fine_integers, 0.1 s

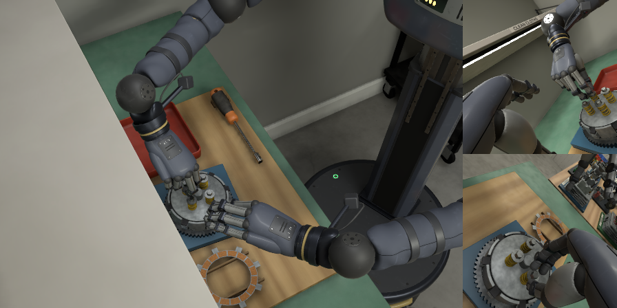R 572 -266 114, -1 -1 -100, 19 98 -1, 13, tips 17 33 124, 23 60 124, 6 62 126, -9 40 58, -22 41 53. L 611 -92 184, 15 -60 -78, -19 76 -62, 96, tips 15 12 123, 21 -106 124, 4 -106 125, -13 -107 122, -28 -104 102. Base. Camera 999 203 1117, -44 -36 -82, -63 78 0
57165,-26607,11368,-2931,-31212,113,1296,1672,3325,12385,2327,6021,12448,576,6220,12554,-939,4004,5835,-2177,4085,5295,61074,-9171,18448,-3562,28765,-10011,9600,1508,1203,12308,2107,-10568,12423,401,-10621,12530,-1250,-10690,12154,-2811,-10438,10221,0,0,0

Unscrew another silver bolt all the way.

57106,-26366,11428,-10672,-29520,-6,1521,1572,3178,12435,2326,6125,12498,575,6274,12553,-939,4004,6185,-2077,3985,5595,61028,-9113,18439,-3563,28758,-10007,9600,1508,1203,12308,2107,-10567,12423,401,-10620,12530,-1250,-10691,12154,-2810,-10437,10222,18,-3,3
